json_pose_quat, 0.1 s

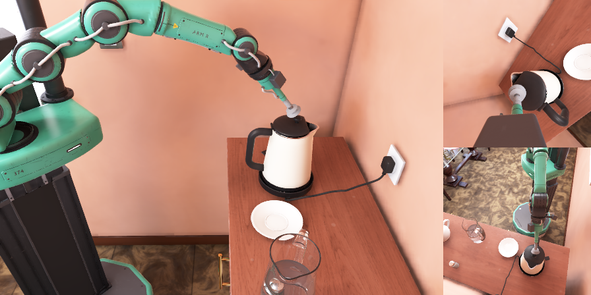R 437 650 264, 30 52 -80, 3 -84 -54, 40. Camera 915 -125 795, -57 57 -60, 71 70 -1
{"arm": {"position": [0.437, 0.650, 0.264], "rotation": [0.281, -0.947, 0.030, -0.151], "gripper": 0.040}}

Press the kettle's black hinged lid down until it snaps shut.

{"arm": {"position": [0.446, 0.661, 0.245], "rotation": [0.270, -0.952, 0.030, -0.144]}}
